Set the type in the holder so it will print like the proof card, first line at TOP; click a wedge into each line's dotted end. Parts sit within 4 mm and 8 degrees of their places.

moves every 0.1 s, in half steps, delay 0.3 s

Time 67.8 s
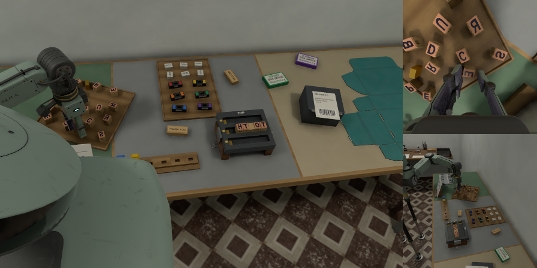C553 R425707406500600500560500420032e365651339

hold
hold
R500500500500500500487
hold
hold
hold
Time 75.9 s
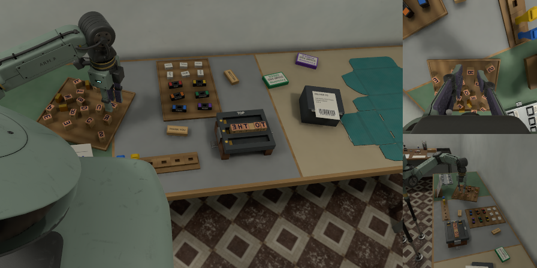C553 R449689418500600500472500404031e379644362

R502530499
R502514499501500502500
R500504500
hold
hold
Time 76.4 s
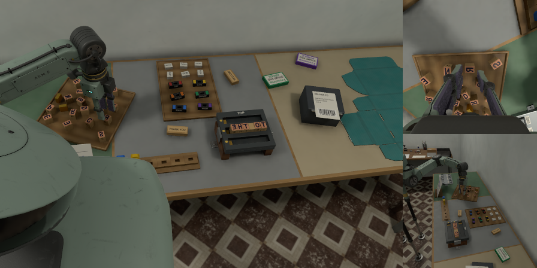C553 R444700419500600500470500405031e376651360

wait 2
R500508500
R501516502500502500500
R501522502e496506497
R500524500
R500518500
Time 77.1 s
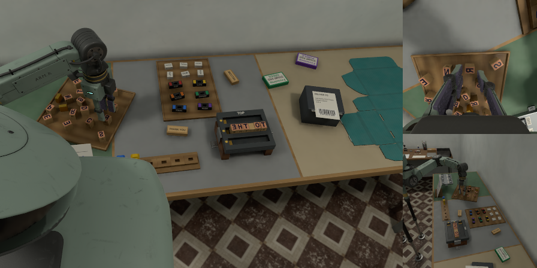C553 R444701419500600500470500405031e376652360

R500512500500500500488
R500506500
R500504500
hold
hold
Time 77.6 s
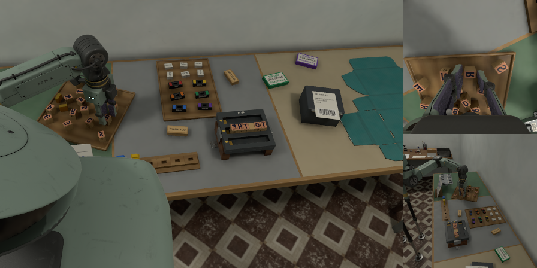C553 R444706419500600500469500405030e376654360

hold
R500502500500500500495
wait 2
R500490500
R500472500
R509440500
R525416500500498500500e522450515
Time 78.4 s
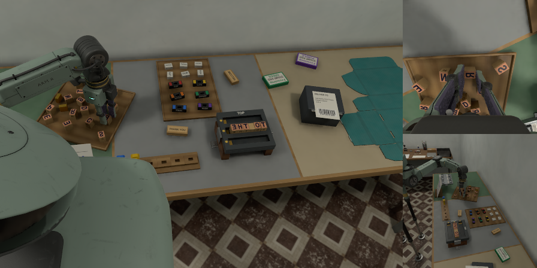C553 R444706419500600500469500405023e376654360

R556410498498494501500e541438532
R589422499496490500500e561444551
R615452497496486500500e575458564
R632478499496484500500e588470572
R639496498496484500500e597478572
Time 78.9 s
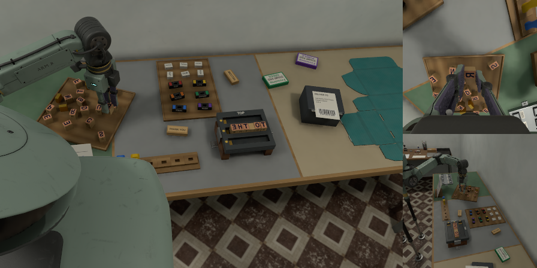C553 R452688419499600499472499404023e384642367

R639500498496484500500e603482566
R636502497496484500500e606486558
R639500498496484500500e613490551
R639502498497484499500e616494543
R637500499497484499500e618498535
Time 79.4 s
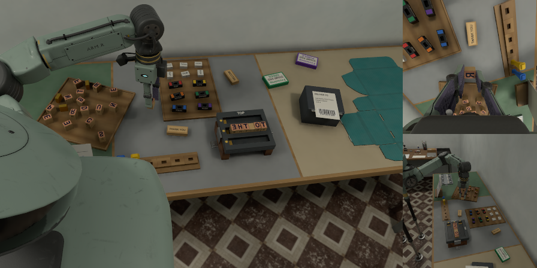C553 R483684419499600495484495401023e404636381

R637500499496484497500e623500527
R637502499496484497500e625504519
R637502499496484497500e629508510
R634500498497484499500e632510499
R630502499499486498500e629512490
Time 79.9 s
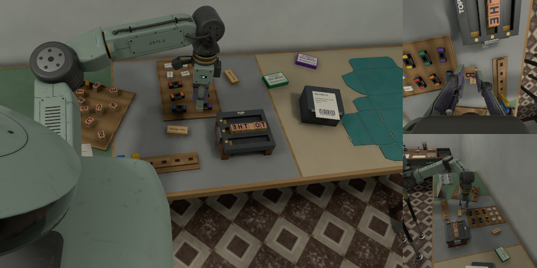C553 R519684418499600490499490400023e436635393

R616502499499488498500e618514482
R585502501499490498500e590512482
R556504501499492498500e557510484
R524512505
R506518503
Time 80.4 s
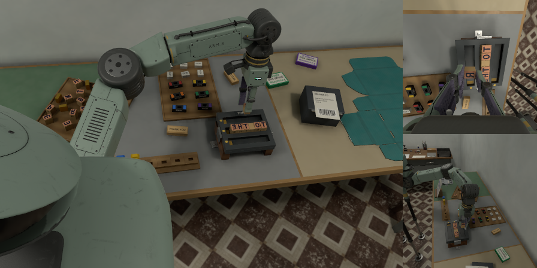C553 R554684417501599487512487402023e471637392

R499522503
R498522501
R500516500
R500510500
hold
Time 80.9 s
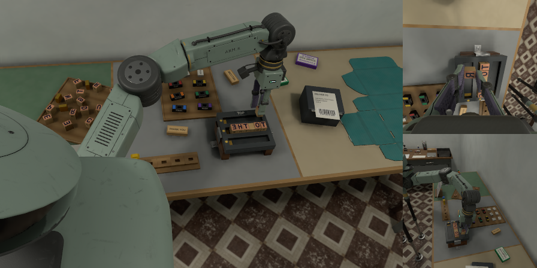C553 R561687417502599486516486402023e478640390

hold
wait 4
R503502501
R504506503
R503508501
R500508500
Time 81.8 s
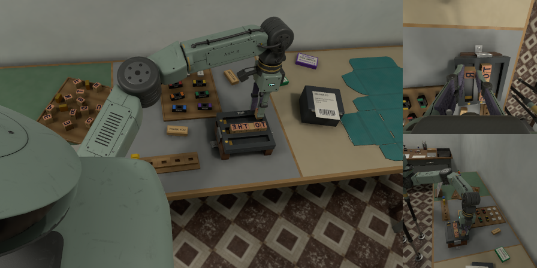C553 R562689418502599486516486402023e478641391

R498508501502500499500
R501510502507500501500
R502510499513500502500
R503508496515500503500
R503508496517500502500e490482499
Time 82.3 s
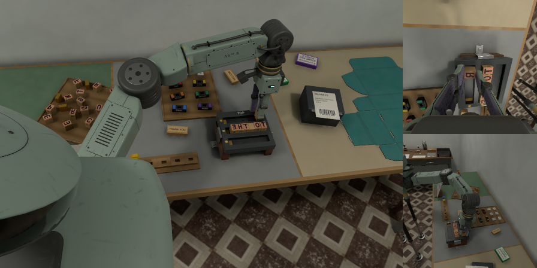C553 R562691418502599487515487402023e478642391

R503508496513500502510
R501504497505500502504
hold
hold
hold
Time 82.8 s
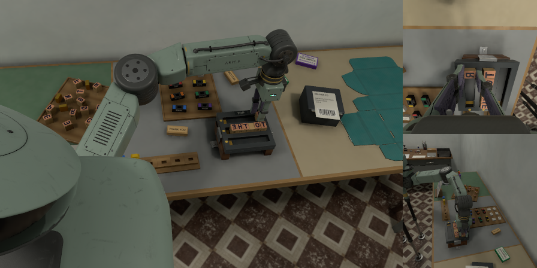C553 R562693417500600500516500401025e476639391

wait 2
R500488500
R497476502
R482466505502506499500
R465466511500514500504
R433478519500524500500e438484512
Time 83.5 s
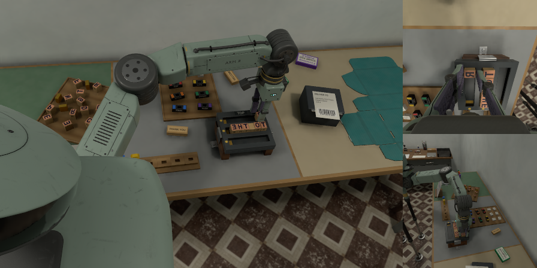C553 R562692417500600500516500401027e476639391

R405494528500532500500e409488517
R386500534500538500500e391494515
R379500533498542501500e389500510
R377500534498544501500e390504504
R379500533498544501500e394508499
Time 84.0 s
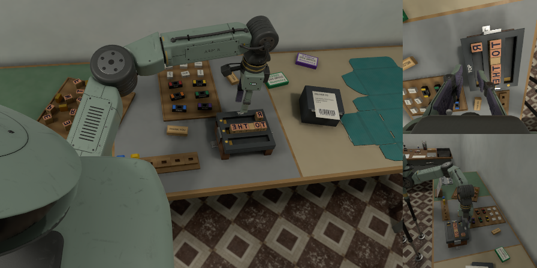C553 R546686421500600501496501400031e464635393

R379500533498542501500e400512494
R377500534498542501500e401512487
R380500535500542500500e410510482
R378500536501544502500e412512478
R379500533501544502500e421514478
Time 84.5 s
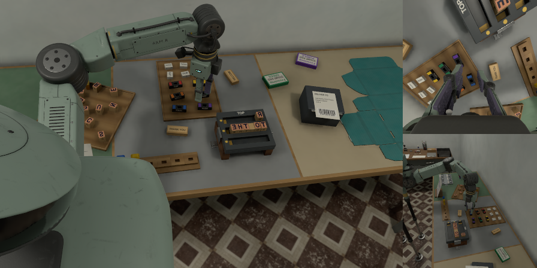C553 R514686430501600500458500409031e435636393

R381500532499542503500e425514473
R379502533498542501500e429516471
R375500535500544500500e432514469
R382500534500542500500e442514470
R382502534501542502500e450512473
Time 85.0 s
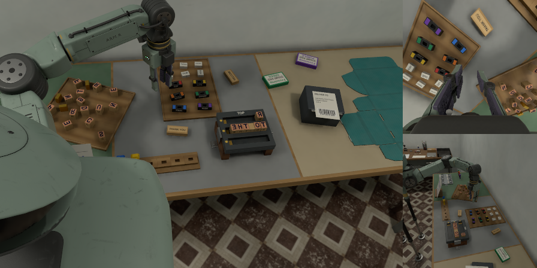C553 R479686440500600500424500435031e408641385

R391512531501538502500e456516474
R406524525501534502500e463520479
R436538517500524500500e472526486
R466548510500512500500e483526494
R489550504
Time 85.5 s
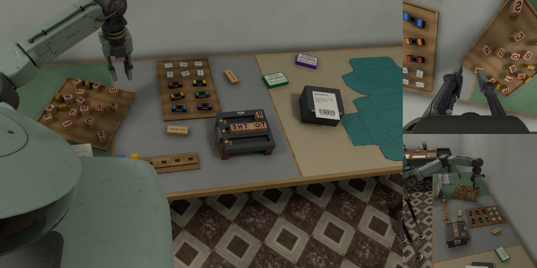C553 R452688448500600500407500463031e397644379

R498544501
R500528500501500502500
R500514500
R500504500
R500502500
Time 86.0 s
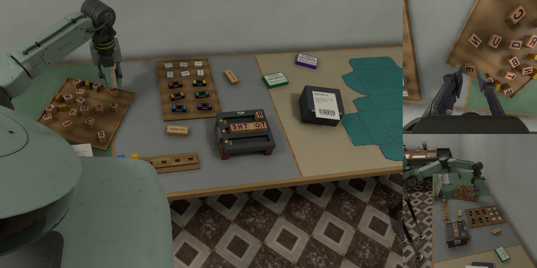C553 R445699449500600500404500471031e392651377

hold
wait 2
R501508502
R501516502
R501524502
R500526500
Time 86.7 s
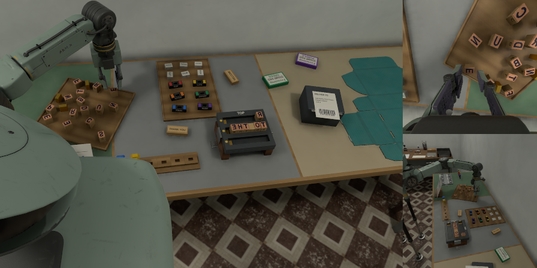C553 R445701449500600500404500471031e392652377

R500520500
R498510501500500500488
R500504500
R500504500
hold
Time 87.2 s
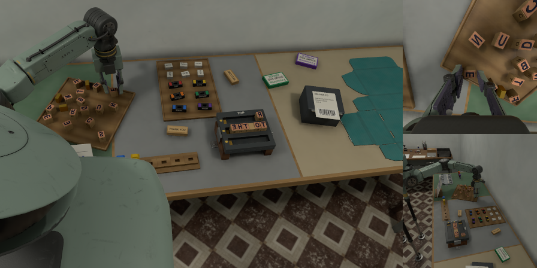C553 R445706450500600500404500471031e391655378

hold
hold
R500502500500500500495
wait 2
R500490500e503486501
R500472500
R508440498500498500500
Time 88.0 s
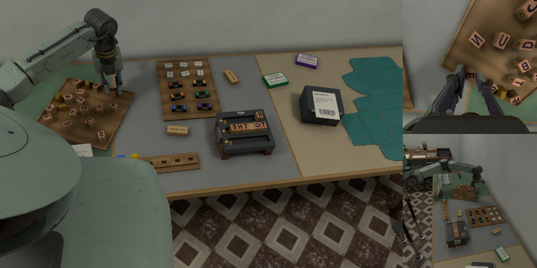C553 R445706450500600500404500471023e391655378

R524416494498492501500
R553410484499480503500e537444516
R585420476499468503500e548444521
R614448466497460504500e560458529
R624480463497456504500e567474534
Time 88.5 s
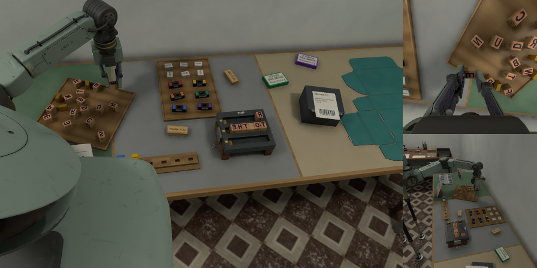C553 R447695449500600500405500469023e393649378

R628496463497452504500e572482535
R632500461497450502500e579484534
R633500460497450502500e587482532
R630502462497452502500e589488528
R632500461497452502500e597490526
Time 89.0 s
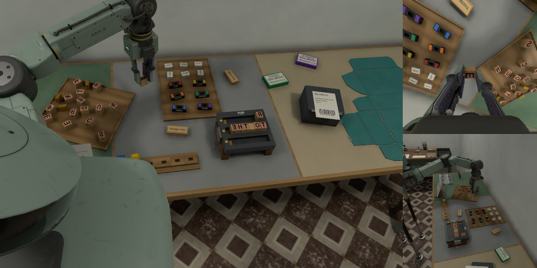C553 R475684441496600498422496437023e409639385

R632500461496452500500e599492521
R632500461496450500500e603494516
R630500462496450500500e602500510
R630500462496452500500e607496502
R627500461496452500500
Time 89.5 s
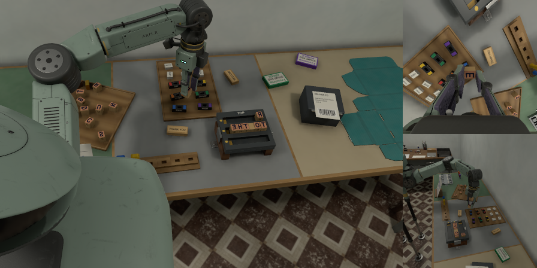C553 R513684430496600492461491408023e439636393

R625500462497454499500
R612502467497458499500
R583502476499468498500e570502486
R553502484499480498500
R522508495
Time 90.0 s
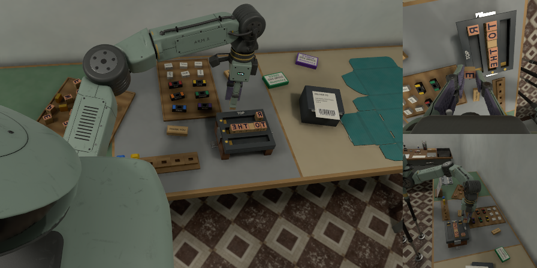C553 R544684420499599487499487401023e462636393

R506516499
R498522501
R498522501
R498516501
R500510500
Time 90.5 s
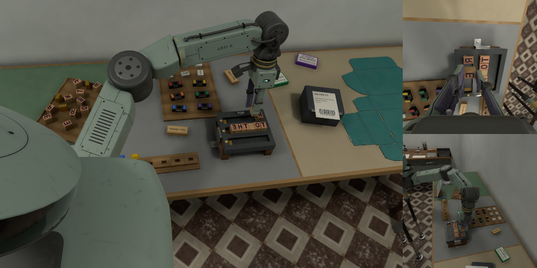C553 R557686417502599486515486402023e473638391

hold
hold
hold
hold
R500500500500498500500
